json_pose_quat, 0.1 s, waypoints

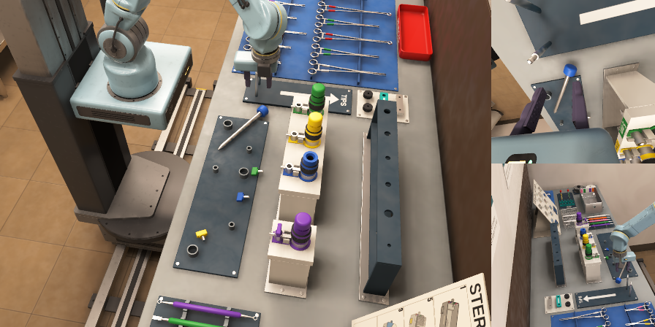R 481 -98 100, 5 6 -100, 100 4 5, 43. Base. Camera 607 -1026 917, -12 62 -77, 98 19 0
{"arm": {"position": [0.481, -0.098, 0.100], "rotation": [0.005, -0.692, -0.721, -0.038], "gripper": 0.043}, "base": [0.000, 0.000, 0.000]}

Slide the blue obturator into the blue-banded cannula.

{"arm": {"position": [0.482, -0.107, 0.089], "rotation": [0.011, -0.760, -0.648, -0.043]}}
